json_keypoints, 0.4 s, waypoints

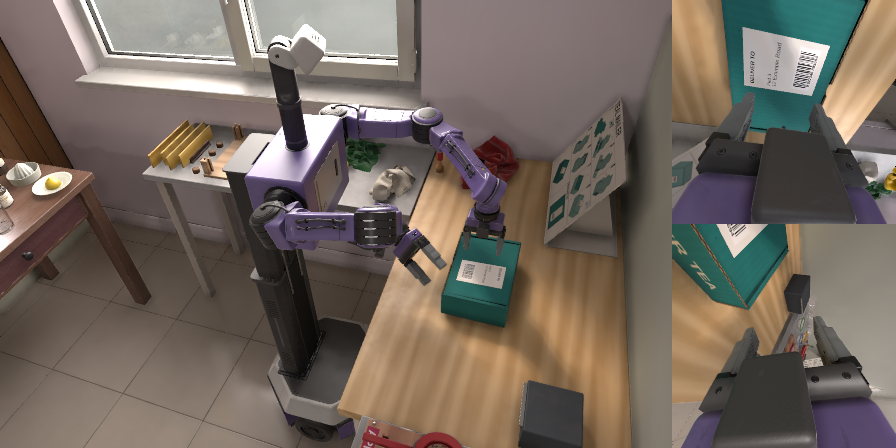R 452 -119 164, 77 -48 -43, 47 -4 88, 80. L 571 15 157, 0 0 -100, -100 7 0, 80. Base. Camera 611 -1069 1219, -31 68 -66, 94 32 -11
{"right": {"points": [360.1, -61.9, 215.5, 428.7, -117.2, 120.0, 475.6, -120.8, 207.9]}, "left": {"points": [571.0, 15.0, 276.9, 521.6, 18.6, 156.7, 621.4, 11.7, 157.1]}, "base": [0.0, 0.0, 0.000]}

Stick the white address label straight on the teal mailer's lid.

{"right": {"points": [360.4, -60.4, 216.0, 429.0, -115.9, 120.6, 475.9, -119.4, 208.5]}, "left": {"points": [549.5, 118.1, 315.5, 499.5, 121.8, 195.6, 599.3, 114.8, 195.5]}, "base": [-0.2, 0.0, 0.000]}
